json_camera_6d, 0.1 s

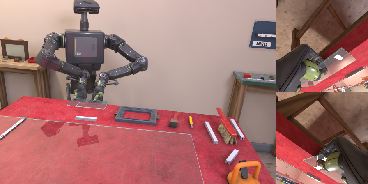R -400 49 1494, 1 35 -94, -7 93 35, 1, tips 15 38 125, 21 54 126, 4 54 126, -12 54 122, -28 54 109. L -273 65 1483, -22 33 -92, 7 -93 -35, 0, tips 15 -37 124, 20 -51 125, 4 -52 124, -13 -51 122, -27 -52 110. Base. Camera 593, 7 -94 -35
{"right": {"position": [-0.400, 0.049, 1.494], "rotation": [-0.998, -0.059, -0.029, -0.066, 0.934, 0.350], "gripper": 0.001, "thumb": [0.015, 0.038, 0.125], "index": [0.021, 0.054, 0.126], "middle": [0.004, 0.054, 0.126], "ring": [-0.012, 0.054, 0.122], "little": [-0.028, 0.054, 0.109]}, "left": {"position": [-0.273, 0.065, 1.483], "rotation": [0.973, 0.141, -0.183, 0.069, -0.933, -0.354], "gripper": 0.000, "thumb": [0.015, -0.037, 0.124], "index": [0.020, -0.051, 0.125], "middle": [0.004, -0.052, 0.124], "ring": [-0.013, -0.051, 0.122], "little": [-0.027, -0.052, 0.110]}, "base": [0.000, 0.000, 0.000]}

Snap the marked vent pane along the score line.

{"right": {"position": [-0.400, 0.048, 1.494], "rotation": [-0.998, -0.058, -0.029, -0.065, 0.935, 0.349], "gripper": 0.000, "thumb": [0.019, 0.069, 0.108], "index": [0.020, 0.038, 0.117], "middle": [0.005, 0.042, 0.120], "ring": [-0.012, 0.049, 0.120], "little": [-0.027, 0.050, 0.109]}, "left": {"position": [-0.273, 0.065, 1.483], "rotation": [0.973, 0.142, -0.183, 0.069, -0.932, -0.355], "gripper": 0.000, "thumb": [0.025, -0.089, 0.086], "index": [0.019, -0.024, 0.107], "middle": [0.005, -0.039, 0.117], "ring": [-0.012, -0.046, 0.119], "little": [-0.027, -0.052, 0.109]}, "base": [0.000, 0.000, 0.000]}
